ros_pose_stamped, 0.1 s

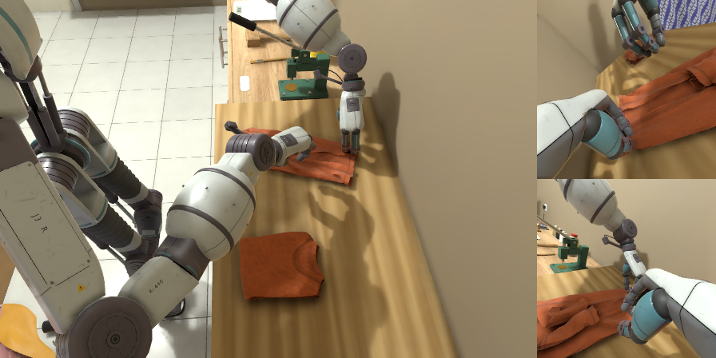R 547 -36 98, 8 30 -95, 87 43 21, 20, tips 21 38 153, 30 78 154, 6 79 155. L 733 64 23, 11 -5 -99, 4 100 -5, 2, tips 21 -47 153, 30 -69 154, 6 -69 154. Base. Camera 438 -731 922, 4 60 -80, 100 -7 0
right_pose: {position: {x: 0.5469, y: -0.0355, z: 0.0982}, orientation: {x: -0.510, y: -0.846, z: -0.152, w: 0.042}}
right_gripper: {position: 0.0203}
right_thumb: {thumb_x: 0.0213, thumb_y: 0.0377, thumb_z: 0.1532}
right_index: {index_x: 0.0299, index_y: 0.0780, index_z: 0.1545}
right_middle: {middle_x: 0.0064, middle_y: 0.0788, middle_z: 0.1546}
left_pose: {position: {x: 0.7328, y: 0.0642, z: 0.0228}, orientation: {x: 0.020, y: 0.998, z: -0.025, w: 0.054}}
left_gripper: {position: 0.0016}
left_thumb: {thumb_x: 0.0214, thumb_y: -0.0471, thumb_z: 0.1528}
left_index: {index_x: 0.0298, index_y: -0.0687, index_z: 0.1539}
left_middle: {middle_x: 0.0060, middle_y: -0.0694, middle_z: 0.1544}
base: {forward: 0.0000, left: 0.0000, turn_left: 0.000}

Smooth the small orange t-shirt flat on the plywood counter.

right_pose: {position: {x: 0.5471, y: -0.0354, z: 0.0978}, orientation: {x: -0.510, y: -0.846, z: -0.151, w: 0.042}}
right_thumb: {thumb_x: 0.0214, thumb_y: 0.0370, thumb_z: 0.1532}
right_index: {index_x: 0.0299, index_y: 0.0776, index_z: 0.1545}
right_middle: {middle_x: 0.0063, middle_y: 0.0787, middle_z: 0.1546}
left_pose: {position: {x: 0.7319, y: 0.0652, z: 0.0187}, orientation: {x: 0.020, y: 0.998, z: -0.024, w: 0.053}}
left_gripper: {position: 0.0025}
left_thumb: {thumb_x: 0.0215, thumb_y: -0.0472, thumb_z: 0.1525}
left_index: {index_x: 0.0297, index_y: -0.0697, index_z: 0.1548}
left_middle: {middle_x: 0.0060, middle_y: -0.0697, middle_z: 0.1544}
base: {forward: 0.0001, left: 0.0000, turn_left: 0.000}
